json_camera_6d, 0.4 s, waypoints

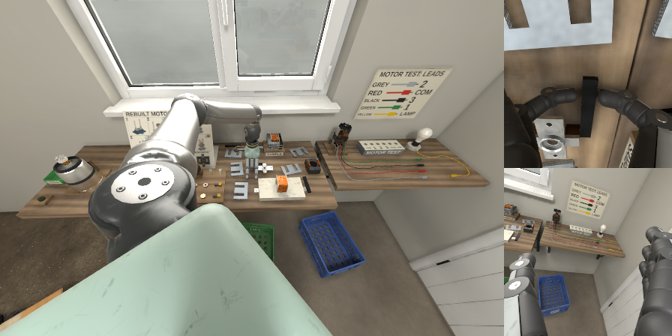R 581 232 70, 16 -63 76, 92 -19 -35, 126, tips 0 -75 145, 23 74 147, 0 74 147, -23 74 147. L 1 -17 932, 0 67 75, 3 -75 67, 21, tips 0 20 129, 23 -102 129, 0 -18 130, -23 -102 129. Base. Head 50 47. Camera 675, 0 -68 -74
{"right": {"position": [0.581, 0.232, 0.070], "rotation": [-0.362, -0.751, -0.552, 0.919, -0.186, -0.349], "gripper": 0.126, "thumb": [0.000, -0.075, 0.145], "index": [0.023, 0.074, 0.147], "middle": [0.000, 0.074, 0.147], "ring": [-0.023, 0.074, 0.147]}, "left": {"position": [0.001, -0.017, 0.932], "rotation": [-1.000, -0.020, 0.016, 0.026, -0.746, 0.666], "gripper": 0.021, "thumb": [0.000, 0.020, 0.129], "index": [0.023, -0.102, 0.129], "middle": [0.000, -0.018, 0.130], "ring": [-0.023, -0.102, 0.129]}, "base": [0.000, 0.000, 0.000], "head": [0.879, 0.828]}

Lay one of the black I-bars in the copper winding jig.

{"right": {"position": [0.581, 0.231, 0.070], "rotation": [-0.363, -0.751, -0.552, 0.918, -0.187, -0.349], "gripper": 0.126, "thumb": [0.000, -0.075, 0.145], "index": [0.023, 0.074, 0.147], "middle": [0.000, 0.074, 0.147], "ring": [-0.023, 0.074, 0.147]}, "left": {"position": [0.001, -0.014, 0.935], "rotation": [-1.000, -0.021, 0.016, 0.026, -0.749, 0.662], "gripper": 0.012, "thumb": [0.000, 0.016, 0.130], "index": [0.023, -0.104, 0.129], "middle": [0.000, -0.012, 0.131], "ring": [-0.023, -0.104, 0.129]}, "base": [0.000, 0.000, 0.000], "head": [0.879, 0.828]}
